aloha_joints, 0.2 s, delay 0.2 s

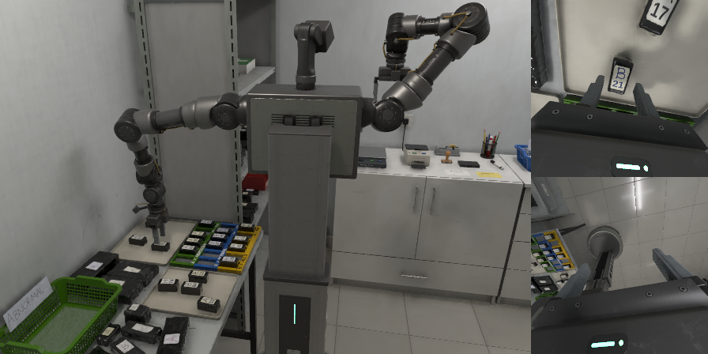R joints -16 137 55 132 -73 50 170, 339 -307 1389, 0 0 -100, 0 -100 0, 110. L joints 11 84 -82 94 -19 -10 1, 164 609 815, 0 0 -100, 100 -2 0, 52. Torso joints 905. Base. Camera -1336 -99 1729, 91 15 -37, 16 -99 -1
[0.191, 1.463, -1.431, 1.643, -0.332, -0.174, 0.021, 0.48, -0.288, 2.383, 0.961, 2.303, -1.277, 0.879, 2.964, 1.00, 0.905, 0.000, 0.000, 0.000]

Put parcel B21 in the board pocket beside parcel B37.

[0.177, 1.391, -1.434, 1.554, -0.313, -0.162, 0.003, 0.48, -0.287, 2.382, 0.960, 2.303, -1.278, 0.879, 2.963, 1.00, 0.905, 0.000, 0.000, 0.000]
